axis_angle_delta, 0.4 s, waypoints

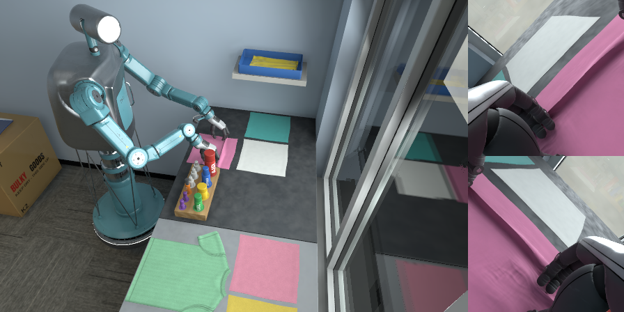R 529 -124 15, 0 0 -100, 98 -21 0, 34, tips 15 22 125, 21 70 125, 4 71 125. L 588 54 16, 2 0 -100, -94 33 -2, 33, tips 15 -22 125, 21 -70 125, 4 -70 126. Base. Camera 529 -1372 1193, 7 73 -68, 100 -8 2

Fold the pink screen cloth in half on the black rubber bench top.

right position: -0.5 0.1 -0.3; rotation: -0.90 -0.28 -0.33 0.1; gripper: 1.8; thumb: 0.0 0.8 0.0; index: 0.0 -0.8 0.0; middle: 0.0 -0.8 0.0
left position: -0.6 0.3 -0.4; rotation: -0.46 -0.58 -0.67 0.3; gripper: 1.8; thumb: 0.1 -0.8 0.0; index: 0.0 0.8 0.0; middle: 0.0 0.9 0.0
base: 0.0 0.0 0.0
